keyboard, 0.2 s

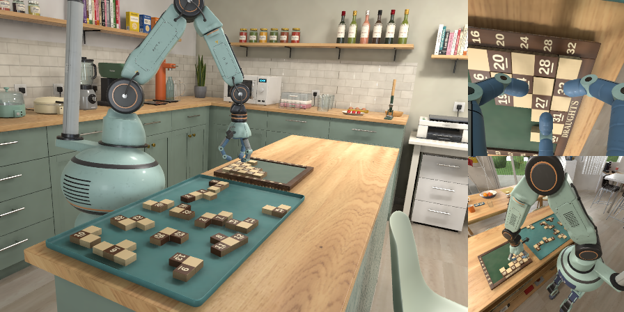R 30 336 1304, 2 100 -1, -62 2 78, 46, tips 0 -31 133, 27 16 133, -27 16 132. Base. Camera 1245, 1 24 97, 100 -5 0

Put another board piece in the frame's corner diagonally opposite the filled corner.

> a9 r3 s29 i1 e20
